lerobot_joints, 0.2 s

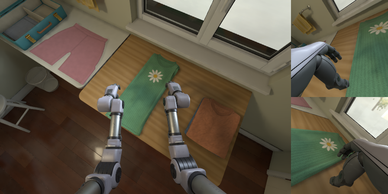R joints 9 -11 80 -8 -43 1, 563 -171 112, 15 8 -99, 99 0 15, 63, tips 15 8 124, 24 85 125, 5 86 125, -14 87 121, -36 86 110. L joints 8 -12 80 -9 -43 3, 558 173 111, 15 -7 -99, -99 -1 -15, 63, tips 15 -8 125, 24 -86 125, 5 -86 125, -14 -86 122, -36 -87 109. Torso joints 674. Base. Camera 216 -2 921, 36 -1 -93, -4 -100 0
{"right_j1.pos": 8.9, "right_j2.pos": -11.3, "right_j3.pos": 79.6, "right_j4.pos": -7.7, "right_j5.pos": -43.2, "right_j6.pos": 1.4, "right_grip.pos": 66, "right_thumb_x.pos": 14.6, "right_thumb_y.pos": 7.6, "right_thumb_z.pos": 124.3, "right_index_x.pos": 24.0, "right_index_y.pos": 85.4, "right_index_z.pos": 125.1, "right_middle_x.pos": 5.0, "right_middle_y.pos": 85.8, "right_middle_z.pos": 125.1, "right_ring_x.pos": -14.3, "right_ring_y.pos": 86.6, "right_ring_z.pos": 121.4, "right_little_x.pos": -36.3, "right_little_y.pos": 86.2, "right_little_z.pos": 109.5, "left_j1.pos": 7.9, "left_j2.pos": -11.5, "left_j3.pos": 80.4, "left_j4.pos": -9.4, "left_j5.pos": -42.6, "left_j6.pos": 2.9, "left_grip.pos": 66, "left_thumb_x.pos": 14.7, "left_thumb_y.pos": -7.8, "left_thumb_z.pos": 124.6, "left_index_x.pos": 24.0, "left_index_y.pos": -85.9, "left_index_z.pos": 125.1, "left_middle_x.pos": 5.0, "left_middle_y.pos": -85.9, "left_middle_z.pos": 125.2, "left_ring_x.pos": -14.3, "left_ring_y.pos": -85.9, "left_ring_z.pos": 121.9, "left_little_x.pos": -36.4, "left_little_y.pos": -86.7, "left_little_z.pos": 109.5, "t1.pos": 674.2, "forward.pos": 0.0, "left.pos": 0.0, "turn_left.pos": 0.0}

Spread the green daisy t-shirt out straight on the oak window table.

{"right_j1.pos": 9.0, "right_j2.pos": -11.3, "right_j3.pos": 79.6, "right_j4.pos": -7.9, "right_j5.pos": -43.3, "right_j6.pos": 1.5, "right_grip.pos": 65, "right_thumb_x.pos": 14.7, "right_thumb_y.pos": 7.4, "right_thumb_z.pos": 124.3, "right_index_x.pos": 23.6, "right_index_y.pos": 84.9, "right_index_z.pos": 125.1, "right_middle_x.pos": 5.0, "right_middle_y.pos": 86.0, "right_middle_z.pos": 125.1, "right_ring_x.pos": -13.9, "right_ring_y.pos": 86.8, "right_ring_z.pos": 121.4, "right_little_x.pos": -36.2, "right_little_y.pos": 85.8, "right_little_z.pos": 109.6, "left_j1.pos": 7.9, "left_j2.pos": -11.5, "left_j3.pos": 80.4, "left_j4.pos": -9.2, "left_j5.pos": -42.5, "left_j6.pos": 2.8, "left_grip.pos": 66, "left_thumb_x.pos": 14.7, "left_thumb_y.pos": -7.5, "left_thumb_z.pos": 124.6, "left_index_x.pos": 23.6, "left_index_y.pos": -86.1, "left_index_z.pos": 125.1, "left_middle_x.pos": 5.0, "left_middle_y.pos": -86.1, "left_middle_z.pos": 125.2, "left_ring_x.pos": -13.8, "left_ring_y.pos": -86.2, "left_ring_z.pos": 121.8, "left_little_x.pos": -36.3, "left_little_y.pos": -86.7, "left_little_z.pos": 109.5, "t1.pos": 674.2, "forward.pos": 6.7, "left.pos": 59.5, "turn_left.pos": -5.4}
